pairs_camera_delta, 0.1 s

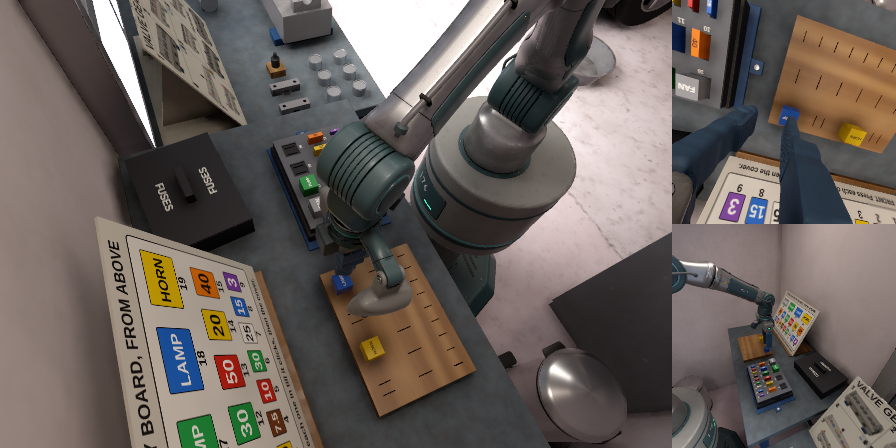R 13 63 618, -7 47 88, 39 83 -41, 34. Camera 1524, 7 -48 -88

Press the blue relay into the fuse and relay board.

position x=+5 y=+23 z=+2 rotation rx=-0.5 ry=+0.1 rz=-0.1
